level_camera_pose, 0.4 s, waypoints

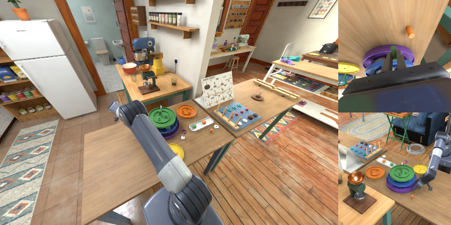R -250 662 615, 43 87 24, -50 1 87, 14. Base. Head -30 42. Camera 749, 0 67 74, 100 0 0
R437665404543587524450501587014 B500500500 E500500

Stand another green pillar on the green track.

R461643402537587532433501575000
